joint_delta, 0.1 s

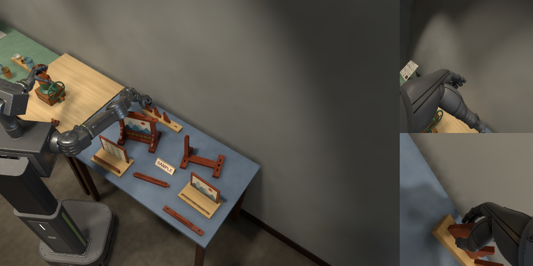R joints 82 33 -123 48 59 -52 65, 650 -431 861, -18 -33 -93, 87 -49 0, 31, tips 13 18 104, 20 61 105, 5 61 105, -8 34 56, -18 32 50. L joints 137 35 -106 142 -137 77 -12, 440 2 1289, 56 -68 -47, -83 -50 -26, 81, tips 13 10 103, 18 -89 104, 3 -89 105, -11 -90 102, -24 -88 86. Torso joints 772. Base. Camera -744 -830 2523, 59 2 -81, 9 -100 4

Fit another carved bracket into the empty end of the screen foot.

R500500500501500500500493t500504500i500496500m500496500l500500499 B500500500
